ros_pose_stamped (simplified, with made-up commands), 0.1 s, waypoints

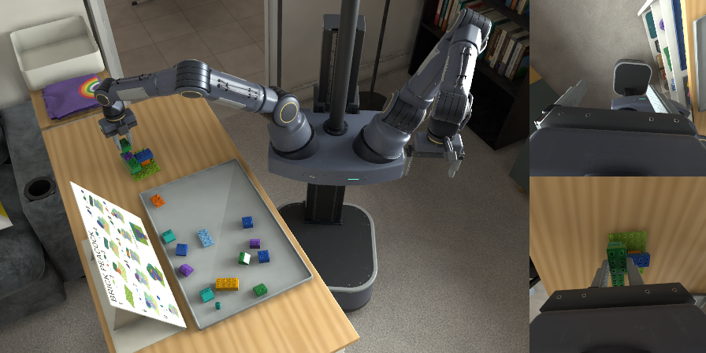R 133 -720 102, 0 0 -100, -63 78 0, 30. L 387 218 310, 0 0 -100, 0 -100 0, 110. Base. Camera 1352 -136 1348, -66 -6 -75, -7 100 -1
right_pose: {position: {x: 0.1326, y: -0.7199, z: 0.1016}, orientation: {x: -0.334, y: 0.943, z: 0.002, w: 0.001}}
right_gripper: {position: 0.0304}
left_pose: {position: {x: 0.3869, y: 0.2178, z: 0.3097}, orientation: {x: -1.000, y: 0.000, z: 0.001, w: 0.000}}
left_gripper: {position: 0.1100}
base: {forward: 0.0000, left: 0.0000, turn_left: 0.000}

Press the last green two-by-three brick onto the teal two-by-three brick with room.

right_pose: {position: {x: 0.1278, y: -0.7278, z: 0.0953}, orientation: {x: -0.331, y: 0.944, z: -0.001, w: -0.001}}
right_gripper: {position: 0.0000}
left_pose: {position: {x: 0.3872, y: 0.2180, z: 0.3096}, orientation: {x: -1.000, y: 0.000, z: 0.000, w: 0.000}}
base: {forward: 0.0002, left: 0.0000, turn_left: 0.001}
